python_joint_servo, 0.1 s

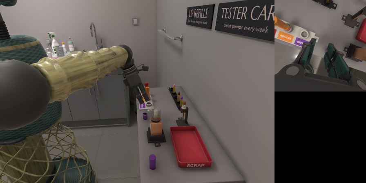R joints 107 36 80 119 -97 -77 -107, 677 -11 99, 34 7 -94, 21 -98 1, 36. Torso joints 549. Camera 734 -711 473, -11 89 -44, 99 9 -5
arm.servo_j([1.875, 0.620, 1.396, 2.086, -1.699, -1.347, -1.860])
arm.gripper.move(0.036)
torso.move(0.549)

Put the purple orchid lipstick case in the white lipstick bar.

arm.servo_j([1.859, 0.684, 1.370, 2.119, -1.725, -1.332, -1.869])
